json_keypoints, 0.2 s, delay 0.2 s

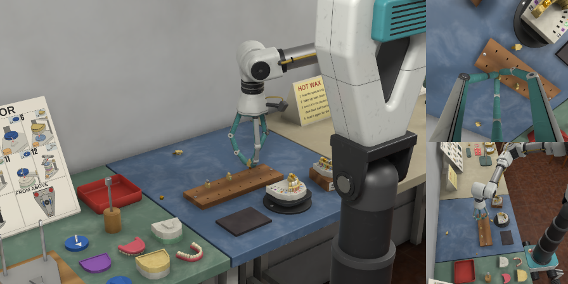R 545 -156 48, 0 0 -100, -11 99 0, 6, tips 0 -2 198, 11 5 199, -12 7 198. Base. Camera -753 878 869, 74 -52 -42, -58 -82 -1
{"arm": {"points": [545.6, -155.8, 168.2, 546.6, -169.0, 48.2, 543.7, -142.8, 48.2], "thumb": [0.0, -2.0, 198.0], "index": [11.2, 5.5, 198.8], "middle": [-12.5, 6.8, 198.4]}, "base": [0.0, 0.0, 0.000]}

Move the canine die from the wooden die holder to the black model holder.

{"arm": {"points": [493.7, -144.1, 190.8, 498.6, -152.9, 70.8, 484.2, -139.0, 70.9], "thumb": [0.0, 2.3, 196.4], "index": [1.8, 2.1, 195.4], "middle": [-4.1, 2.7, 195.5]}, "base": [0.0, -0.1, 0.000]}
